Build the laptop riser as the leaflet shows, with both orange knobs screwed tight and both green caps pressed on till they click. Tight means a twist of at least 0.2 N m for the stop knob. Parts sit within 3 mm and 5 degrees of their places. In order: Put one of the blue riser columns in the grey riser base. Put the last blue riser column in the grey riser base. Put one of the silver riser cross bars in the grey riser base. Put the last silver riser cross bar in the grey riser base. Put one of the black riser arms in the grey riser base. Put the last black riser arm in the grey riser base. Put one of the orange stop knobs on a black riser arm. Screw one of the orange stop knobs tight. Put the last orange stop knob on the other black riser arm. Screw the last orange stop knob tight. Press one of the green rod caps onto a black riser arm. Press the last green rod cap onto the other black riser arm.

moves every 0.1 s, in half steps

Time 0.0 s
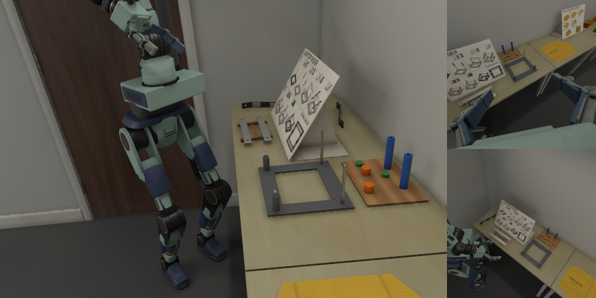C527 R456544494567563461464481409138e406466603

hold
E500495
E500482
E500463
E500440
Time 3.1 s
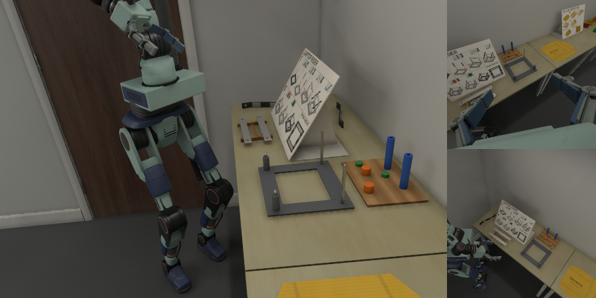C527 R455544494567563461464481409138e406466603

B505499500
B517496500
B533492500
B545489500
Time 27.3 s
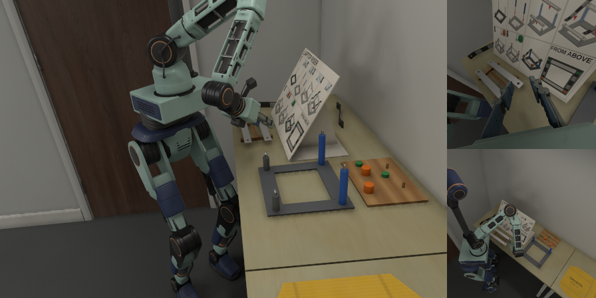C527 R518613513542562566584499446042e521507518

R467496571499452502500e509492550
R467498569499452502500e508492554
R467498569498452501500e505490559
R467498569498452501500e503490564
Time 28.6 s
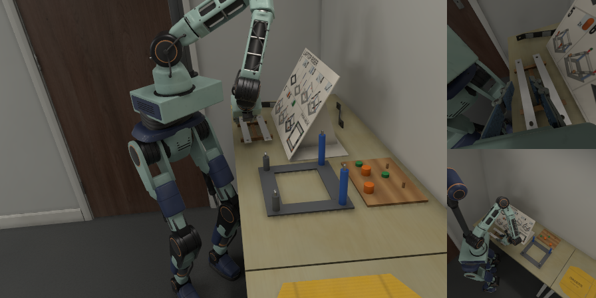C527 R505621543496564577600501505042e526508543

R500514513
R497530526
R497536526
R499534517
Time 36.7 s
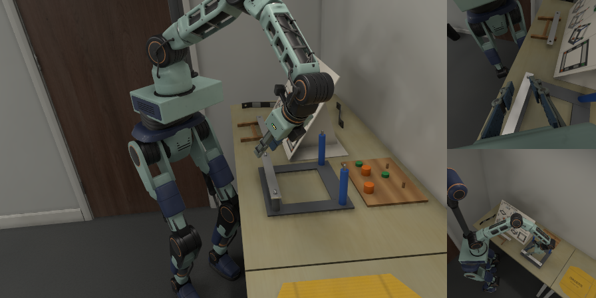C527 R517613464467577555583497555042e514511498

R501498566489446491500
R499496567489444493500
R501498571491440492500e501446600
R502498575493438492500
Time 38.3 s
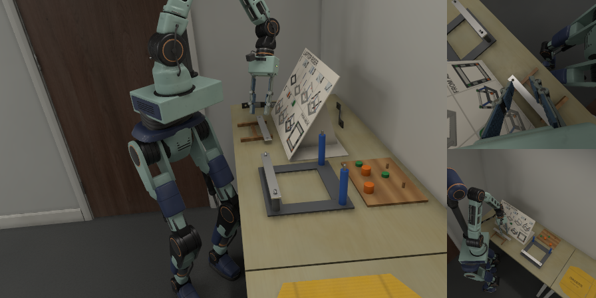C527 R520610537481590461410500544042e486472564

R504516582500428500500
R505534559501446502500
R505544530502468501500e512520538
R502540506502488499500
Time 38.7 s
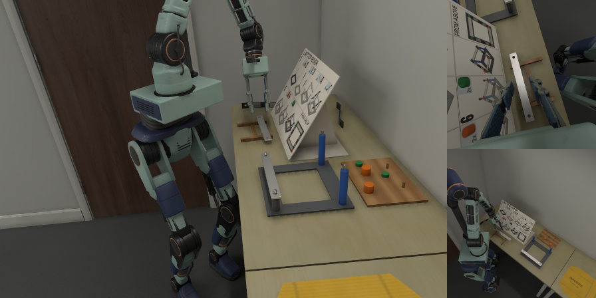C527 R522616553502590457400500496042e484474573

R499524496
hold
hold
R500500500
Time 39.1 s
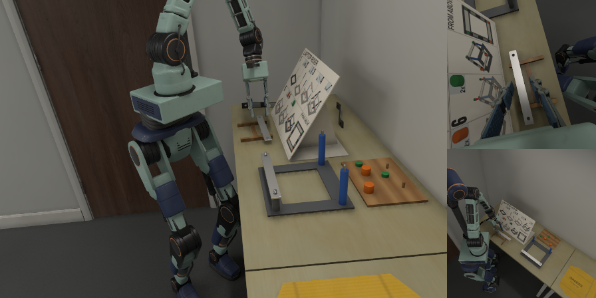C527 R521619553503590457400500495042e485475575

R501504498
R508518491502500499500
R512534486
R513540488
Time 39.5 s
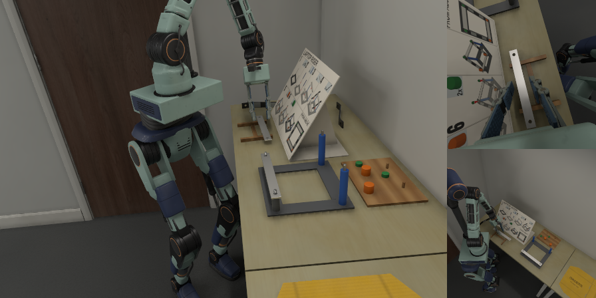C527 R523623551503591458400500495042e489478576

R510538493
R505532494501500498500
R501528498
R500516500
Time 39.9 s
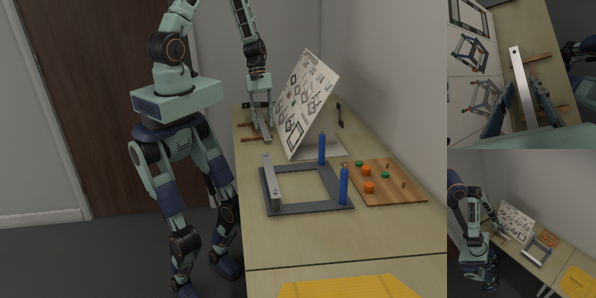C527 R524631550503591458400501495042e494484581

R500506500
hold
R498500501500500500460
R501500502500500500460
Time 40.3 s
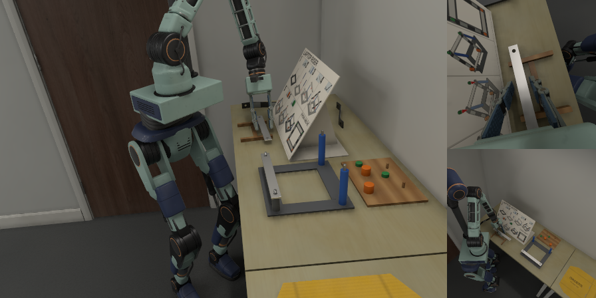C527 R524631550503591459400501495040e494484581

R500500500500500500460
hold
hold
hold
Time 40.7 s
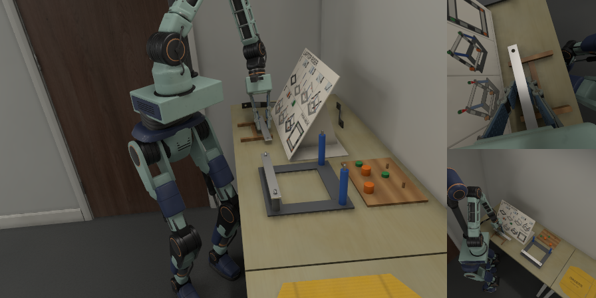C527 R524631550503591459400501495025e494484581

hold
hold
R500478500
R501454498
R503440489
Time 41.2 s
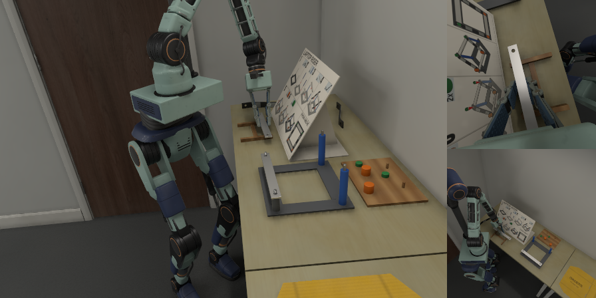C527 R524627550504591459400502495025e491480578

R508438477
R515440454
R521442433
R526446419
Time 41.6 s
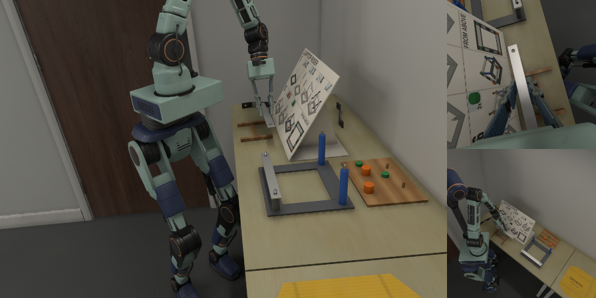C527 R527614540503591459400501495025e484472565

R529448416500502500500
R528450414
R528450414
R530452412
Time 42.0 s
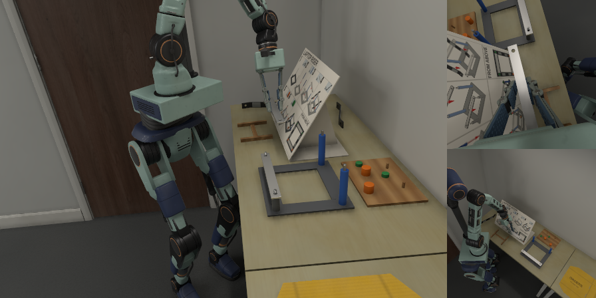C527 R533602522503591459400501496025e480467553

R530458412498502501500e494494473
R531464409e502500479
R531468409e509502476
R532474405
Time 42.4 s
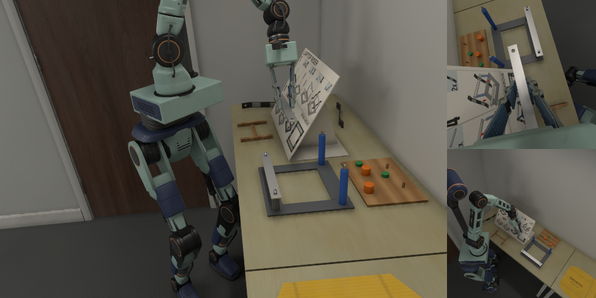C527 R538595504502591459400500497025e480466547

R533482402
R533490402498502499500
R533494402
R531500403
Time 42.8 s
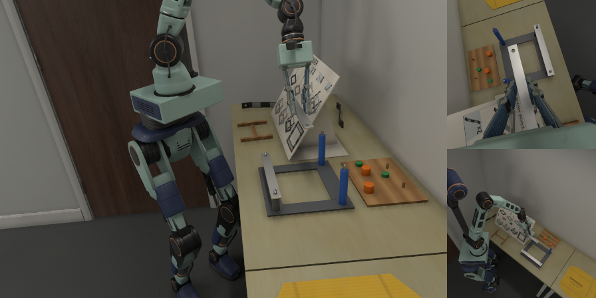C527 R546592480501591459400500498025e487469539

R532504400
R533508402500500500500
R532510405500502500500
R526518421
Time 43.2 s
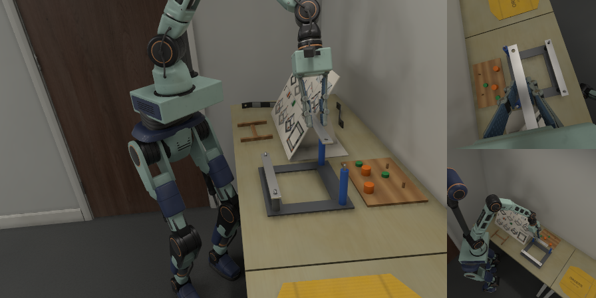C527 R553593459500591459400499499025e496476529

R519526438
R512534465e529526485
R507536488
R502522499
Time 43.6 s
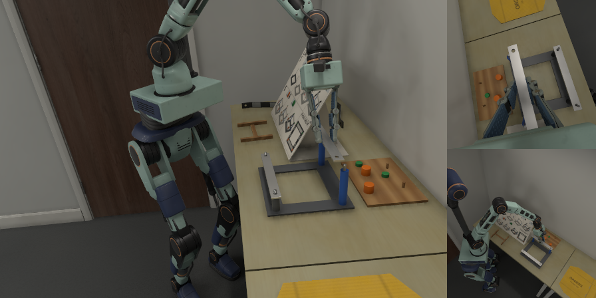C527 R555600450500591459400500499025e502482523

hold
R498500501
hold
R504500501
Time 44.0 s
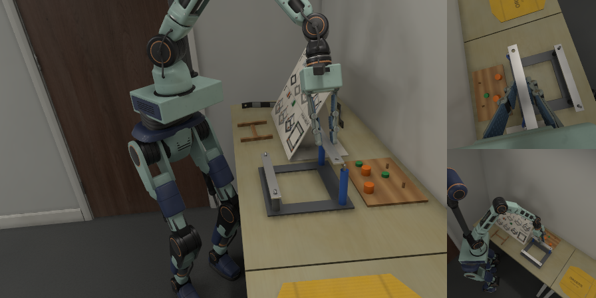C527 R555601450501591458400500499025e503482523

R515500500499502498500
R526502496
R522506497498500499500
R512510498
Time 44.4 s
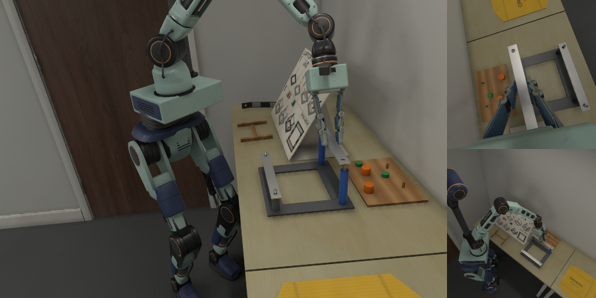C527 R559601450501591458400501500025e505484523

R504510501
R502510499
R500514500
R500516500
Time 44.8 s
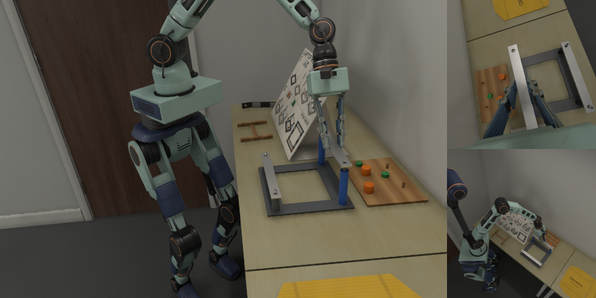C527 R560604449501590457400501499025e506486523

R500516500
R500516500
hold
R500504500
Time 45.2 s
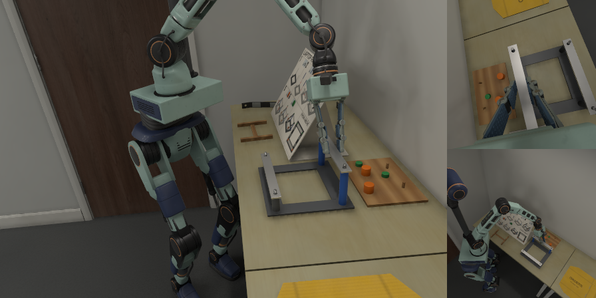C527 R560608449501590457400501499025e508487523

hold
hold
R500500500500500500517
hold
hold
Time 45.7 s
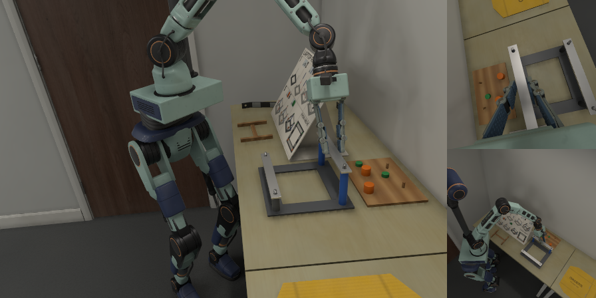C527 R560608449501591458400501499033e508487523

hold
hold
hold
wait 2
R499478504
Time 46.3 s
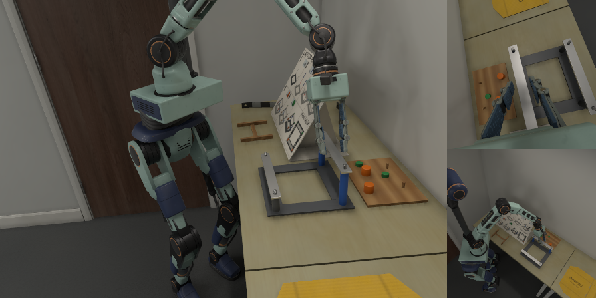C527 R560607450501591458400501499042e508487523

R498458509
R500450513
R501460510
R502478506
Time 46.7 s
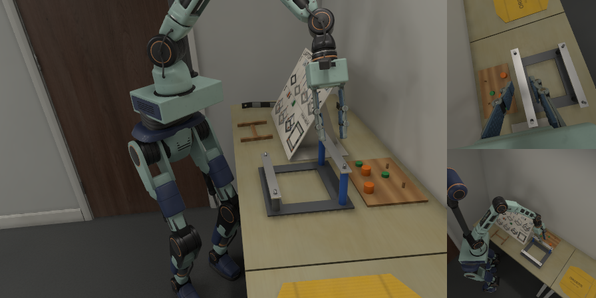C527 R560598452502590457400501499042e503483525

hold
R500500500
hold
hold
Re493498485
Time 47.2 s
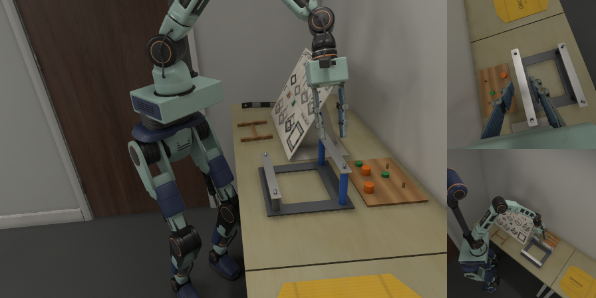C527 R560598452501590457400501499042e503482525

Re484496469
Re480496460
Re476498457
Re476500455
